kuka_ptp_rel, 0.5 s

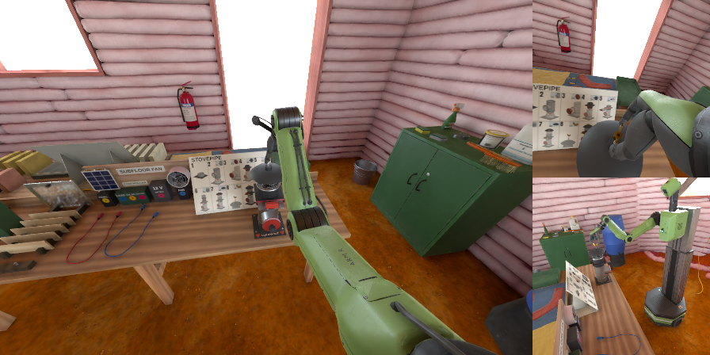R joints 62 7 80 -101 34, 707 -218 395, 17 26 -95, 84 -54 0, 25, tips 15 19 125, 15 73 125, 6 45 64, -10 42 58. Torso joints 721. Base. Head -18 36. Camera 134 -27 732, 77 -24 -59, -30 -95 0

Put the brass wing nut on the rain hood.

PTP_REL {A1 -0.92, A2 0.12, A3 -0.96, A4 1.07, A5 0.11}
GRIP(9.6)
